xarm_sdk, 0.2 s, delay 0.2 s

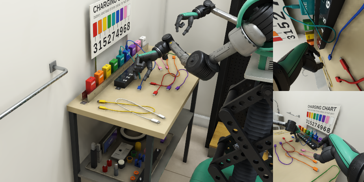R 460 -303 163, 6 62 -78, 79 45 42, 14, tips 15 27 124, 15 67 126, 6 44 74, -10 40 66, -22 39 60. L 515 103 55, -16 77 -61, -98 -21 0, 14, tips 15 -26 124, 16 -67 125, 6 -44 74, -10 -40 66, -22 -39 59. Base. Camera 1 1328 744, 34 -80 -50, -91 -42 4
right.set_servo_cartesian([460.1, -302.8, 162.7, 151.8, -27.2, 133.8])
right.set_gripper_position(123)
right.move_thumb(15.3, 26.6, 124.2)
right.move_index(15.3, 67.3, 125.6)
right.move_middle(6.1, 43.7, 74.2)
right.move_ring(-9.8, 40.1, 66.2)
right.move_little(-21.5, 38.7, 59.8)
left.set_servo_cartesian([514.8, 103.1, 54.9, 179.7, 52.1, -78.4])
left.set_gripper_position(125)
left.move_thumb(15.2, -26.2, 124.2)
left.move_index(15.6, -66.9, 125.4)
left.move_middle(6.4, -43.8, 74.0)
left.move_ring(-9.9, -40.1, 65.9)
left.move_little(-21.7, -39.1, 59.3)
base.move(0.0, 0.0, 0.0)

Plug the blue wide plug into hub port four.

right.move_thumb(15.5, 26.5, 124.1)
right.move_index(15.0, 67.3, 124.8)
right.move_middle(6.1, 43.8, 74.7)
right.move_ring(-9.9, 40.2, 65.6)
right.move_little(-21.3, 38.6, 59.8)
left.set_servo_cartesian([514.8, 103.7, 31.9, 180.6, 52.5, -77.1])
left.set_gripper_position(129)
left.move_thumb(15.4, -25.7, 124.2)
left.move_index(15.5, -67.1, 125.4)
left.move_middle(6.3, -43.8, 74.1)
left.move_ring(-9.9, -40.2, 65.4)
left.move_little(-21.5, -39.1, 59.4)
